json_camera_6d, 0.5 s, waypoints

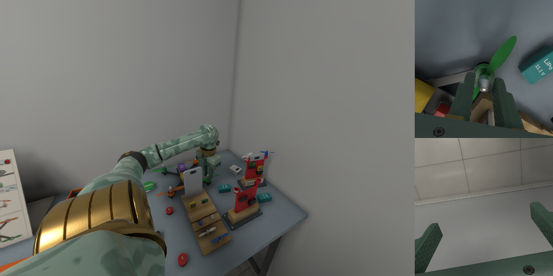R 440 450 -85, 0 90 44, -50 -38 78, 110. L 3 172 646, 0 89 45, 73 31 -61, 22. Base. Head 60 26. Camera 503, 0 -90 -44
{"right": {"position": [0.440, 0.450, -0.085], "rotation": [-0.864, 0.224, -0.452, -0.504, -0.378, 0.777], "gripper": 0.110}, "left": {"position": [0.003, 0.172, 0.646], "rotation": [0.684, -0.325, 0.654, 0.730, 0.306, -0.611], "gripper": 0.022}, "base": [0.000, 0.000, 0.000], "head": [1.044, 0.458]}

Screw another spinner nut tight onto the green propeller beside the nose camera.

{"right": {"position": [0.440, 0.450, -0.085], "rotation": [-0.863, 0.224, -0.452, -0.504, -0.378, 0.776], "gripper": 0.110}, "left": {"position": [0.002, 0.172, 0.645], "rotation": [-0.305, -0.421, 0.854, 0.952, -0.135, 0.273], "gripper": 0.022}, "base": [0.000, 0.000, 0.000], "head": [1.043, 0.458]}
